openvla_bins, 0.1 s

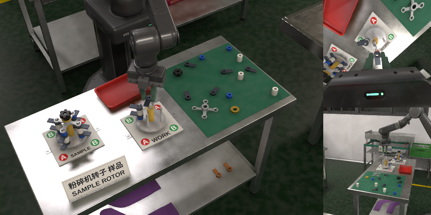R -42 -35 1291, 4 67 74, 97 16 -19, 22. Base. Camera 1802, -3 -68 -73

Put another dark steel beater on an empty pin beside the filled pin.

126 137 133 128 128 128 38 128 128 128
